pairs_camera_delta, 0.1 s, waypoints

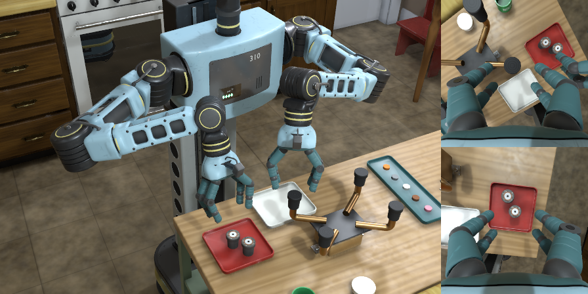R 19 135 1211, 18 93 33, -85 32 -43, 64, tips 19 -40 131, 19 40 131, -19 40 131, -19 -40 131. L 163 78 1209, -3 96 27, -99 -6 13, 65, tips 19 39 131, 19 -42 131, -19 -38 131, -19 38 131. Base. Camera 957, -1 -79 -62

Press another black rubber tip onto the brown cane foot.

R: position x=+0 y=-26 z=-19 grip=+1 thumb thumb_x=+0 thumb_y=+0 thumb_z=+0 index index_x=+0 index_y=+0 index_z=+0 middle middle_x=+0 middle_y=+0 middle_z=+0 ring ring_x=+0 ring_y=+0 ring_z=+0 | L: position x=+2 y=-72 z=-13 rotation rx=+0.0 ry=+0.1 rz=-0.1 grip=-1 thumb thumb_x=+0 thumb_y=+1 thumb_z=+0 index index_x=+0 index_y=+2 index_z=+0 middle middle_x=+0 middle_y=-2 middle_z=+0 ring ring_x=+0 ring_y=+2 ring_z=+0 | base forward=+0 left=+0 turn_left=+0.0
